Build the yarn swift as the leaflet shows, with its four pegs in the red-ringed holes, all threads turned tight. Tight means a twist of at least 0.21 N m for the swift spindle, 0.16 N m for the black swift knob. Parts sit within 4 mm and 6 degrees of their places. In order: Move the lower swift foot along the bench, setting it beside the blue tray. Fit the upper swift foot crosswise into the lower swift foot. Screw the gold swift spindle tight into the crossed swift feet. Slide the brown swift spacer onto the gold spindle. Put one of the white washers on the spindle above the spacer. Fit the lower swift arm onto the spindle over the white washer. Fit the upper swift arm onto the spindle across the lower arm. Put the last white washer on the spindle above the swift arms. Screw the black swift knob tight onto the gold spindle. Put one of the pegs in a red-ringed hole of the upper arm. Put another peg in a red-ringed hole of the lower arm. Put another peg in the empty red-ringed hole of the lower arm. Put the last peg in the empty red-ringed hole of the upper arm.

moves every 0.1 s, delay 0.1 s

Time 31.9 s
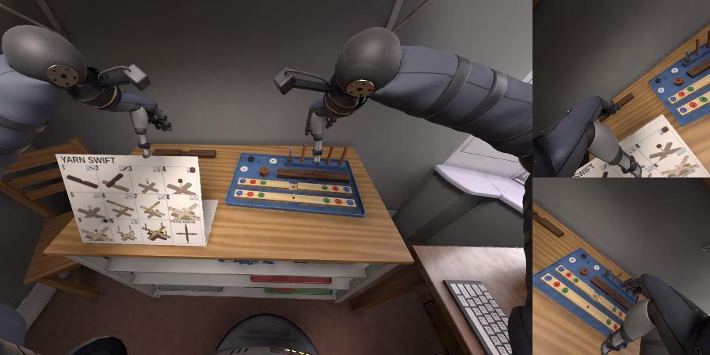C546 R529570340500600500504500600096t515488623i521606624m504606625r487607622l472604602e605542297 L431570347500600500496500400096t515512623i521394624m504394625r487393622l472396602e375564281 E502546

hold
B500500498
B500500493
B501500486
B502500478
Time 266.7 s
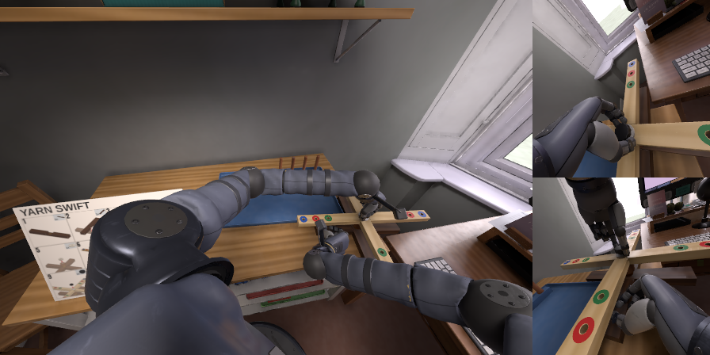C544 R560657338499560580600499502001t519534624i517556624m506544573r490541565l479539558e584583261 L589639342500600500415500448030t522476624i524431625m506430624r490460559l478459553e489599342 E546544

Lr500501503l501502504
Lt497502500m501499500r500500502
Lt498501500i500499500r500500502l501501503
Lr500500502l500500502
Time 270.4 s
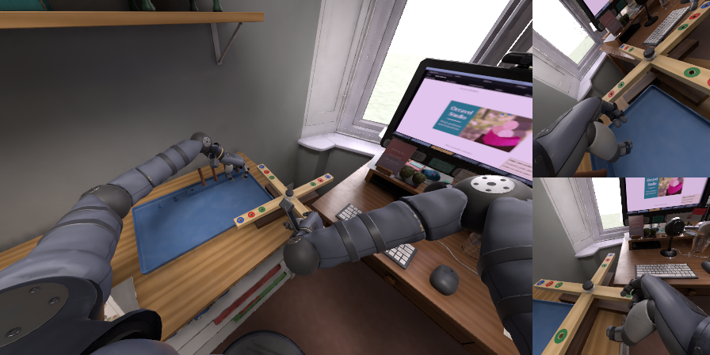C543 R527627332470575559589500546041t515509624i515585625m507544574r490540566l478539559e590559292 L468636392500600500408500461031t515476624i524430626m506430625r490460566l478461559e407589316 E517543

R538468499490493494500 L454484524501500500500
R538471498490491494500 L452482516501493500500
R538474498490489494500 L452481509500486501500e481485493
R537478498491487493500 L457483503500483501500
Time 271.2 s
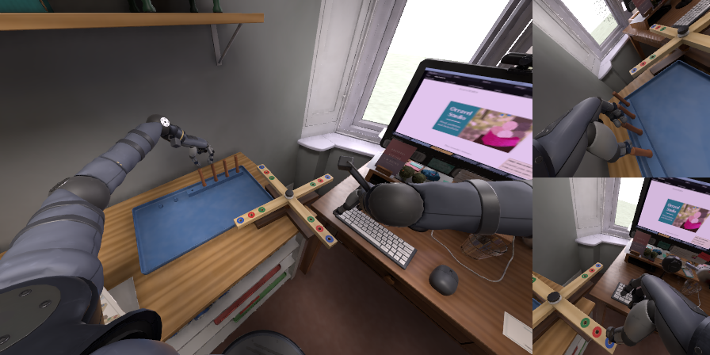C543 R559606330473592528572500570042t515508624i515586625m507544574r490540566l478539559e620536262 L431625403500600500421500439031t515476624i524430626m506430625r490460566l478461559e398580313 E517543

R536496497495485493500 L488510499500494501500
R537500496495485493500e515500467 L495508499500497500500
R537503496495485493500e513504470 L498503500
R536505495496485493500e515513470
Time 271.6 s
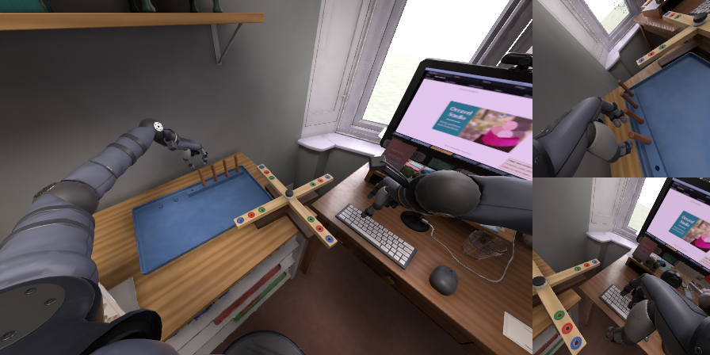C543 R574605328478597514554500584042t515508624i515586625m507544574r490540566l478539559e628535247 L426627402500600500428500431031t515476624i524430626m506430625r490460566l478461559e394581310 E517543

R536508494497485493500e515520471
R536512494498484493500e513523473
R536514495498484493500e510521476
R536515494498484493500
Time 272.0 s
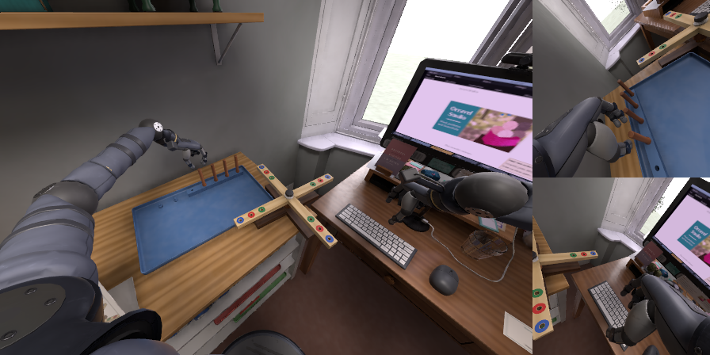C543 R590608325486599505534500594042t515508624i515586625m507544574r490540566l478539559e634542235 L425627402500600500428500431031t515476624i524430626m506430625r490460566l478461559e395581310 E517543

R536515494499484493500
R534516494499485493500e505517482
R531517494499487494500e504516485
R524516496500490495500e502509491
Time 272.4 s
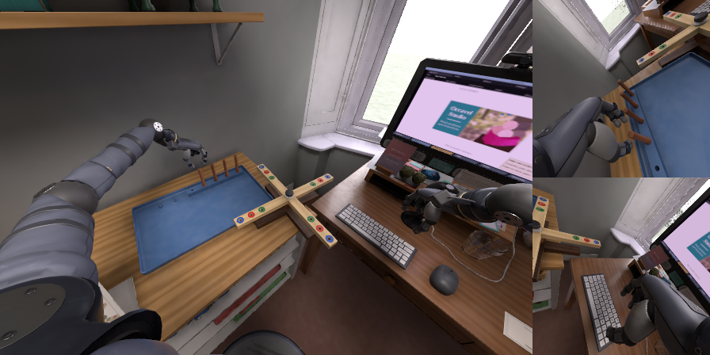C543 R606614323495600501511500599042t515508624i515586625m507544574r490540566l478539559e637549226 L426627402500600500428500431031t515476624i524430626m506430625r490460566l478461559e395581310 E517543

R515513497500493497500
R506507499500496498500
R502502500
R500500500
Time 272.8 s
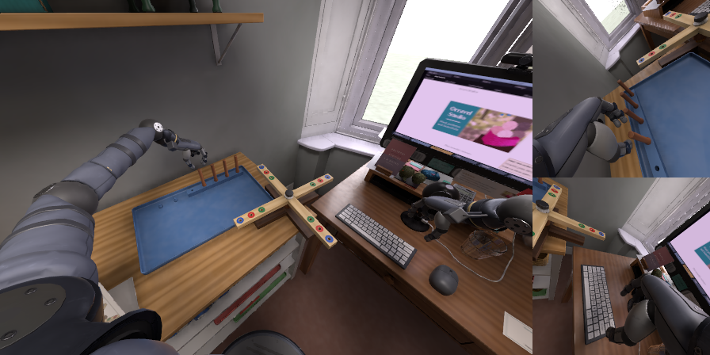C543 R613620321500600500500500600042t515508624i515586625m507544574r490540566l478539559e638552223 L425627402500600500428500431031t515476624i524430626m506430625r490460566l478461559e394581310 E517543

hold
hold
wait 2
L500499498
hold
